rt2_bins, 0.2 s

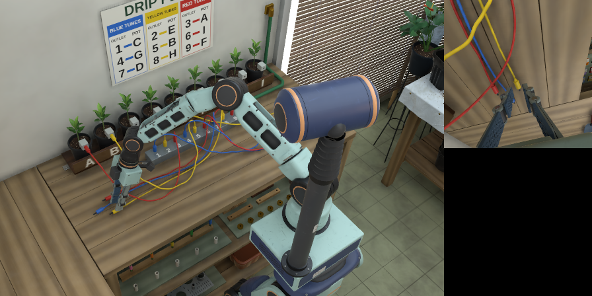R 505 422 53, 1 33 -94, -100 2 -1, 26. Base. Camera -536 780 1486, 54 -41 -73, -58 -82 4

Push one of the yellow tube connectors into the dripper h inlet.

0 129 127 122 129 129 133 207 128 128 128
